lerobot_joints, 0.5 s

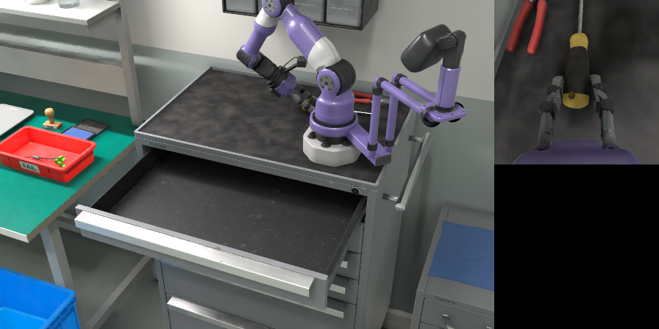R joints 62 44 112 53 55 -64, -41 -212 131, -69 33 -65, 52 85 -12, 33. Camera 638 1170 963, -27 -78 -56, -94 35 -4
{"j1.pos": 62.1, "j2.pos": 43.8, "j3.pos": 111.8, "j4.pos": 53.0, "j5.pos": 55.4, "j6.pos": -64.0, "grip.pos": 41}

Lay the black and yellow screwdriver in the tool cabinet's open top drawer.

{"j1.pos": 56.3, "j2.pos": 41.0, "j3.pos": 106.5, "j4.pos": 63.1, "j5.pos": 61.9, "j6.pos": -74.4, "grip.pos": 29}
